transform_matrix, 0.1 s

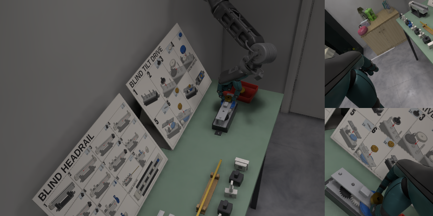R 442 -414 908, 2 1 -100, -2 -100 -1, 13, tips 14 27 124, 15 65 125, 7 45 64, -10 42 57. L 457 -51 1116, 0 0 -100, -100 0 0, 96, tips 15 12 123, 21 -106 124, 4 -106 125, -13 -107 122. Camera 1472 -329 1796, -70 -24 -67, -25 96 -8
right matrix: 1.000 -0.024 0.019 0.442 -0.024 -1.000 0.008 -0.414 0.019 -0.008 -1.000 0.908; gripper: 0.013; thumb: 0.014 0.027 0.124; index: 0.015 0.065 0.125; middle: 0.007 0.045 0.064; ring: -0.010 0.042 0.057
left matrix: 0.000 -1.000 0.000 0.457 -1.000 0.000 0.000 -0.051 0.000 0.000 -1.000 1.116; gripper: 0.096; thumb: 0.015 0.012 0.123; index: 0.021 -0.106 0.124; middle: 0.004 -0.106 0.125; ring: -0.013 -0.107 0.122

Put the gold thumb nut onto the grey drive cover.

right matrix: 0.988 -0.155 0.015 0.440 -0.155 -0.988 0.007 -0.413 0.013 -0.010 -1.000 0.907; gripper: 0.000; thumb: 0.015 0.033 0.123; index: 0.016 0.060 0.124; ring: -0.010 0.043 0.057
left matrix: 0.001 -1.000 0.000 0.457 -1.000 -0.001 0.000 -0.051 0.000 0.000 -1.000 1.116
